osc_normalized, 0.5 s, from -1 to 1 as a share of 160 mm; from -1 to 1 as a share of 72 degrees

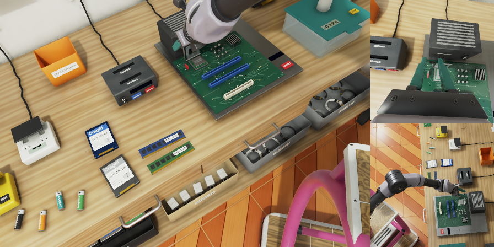R 602 621 106, 46 45 -76, 71 -71 0, 30. Camera -7 403 675, 50 21 -84, 24 -97 -10

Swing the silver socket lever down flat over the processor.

[0.007, -0.001, -0.002, 0.000, 0.000, 0.000, 0.65]
